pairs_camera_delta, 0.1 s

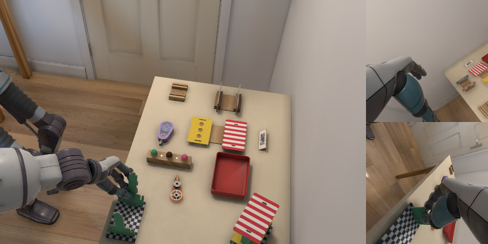R -163 206 1181, 54 70 48, 9 -61 79, 0, tips 22 48 153, 30 68 155, 5 68 155. L 70 -528 1282, -2 65 76, -97 -21 15, 119, tips 22 14 152, 30 -130 154, 6 -130 154. Base. Camera 1885, 2 -65 -76

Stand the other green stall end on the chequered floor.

R: position x=-4 y=+6 z=-2 rotation rx=+6.5 ry=+2.9 rz=-2.0 grip=+1 thumb thumb_x=+1 thumb_y=+6 thumb_z=-2 index index_x=+0 index_y=-3 index_z=-1 middle middle_x=+0 middle_y=-2 middle_z=-1 | L: position x=+0 y=+0 z=+0 | base forward=+0 left=+0 turn_left=+0.0
